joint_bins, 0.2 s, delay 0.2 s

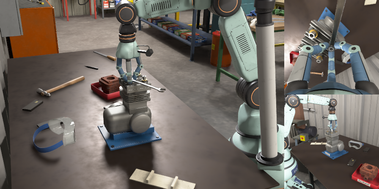R joints -26 9 83 -5 81 -25, 418 185 261, -3 -3 -100, 63 78 -4, 15, tips 0 -17 146, 14 7 146, -13 7 146. Torso joints 207. Base. Camera -22 1242 711, 32 -86 -41, -94 -34 0

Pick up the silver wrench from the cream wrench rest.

128 128 128 128 128 128 36 128 122 130 134 132 130 124 131 129 128 128 128 128
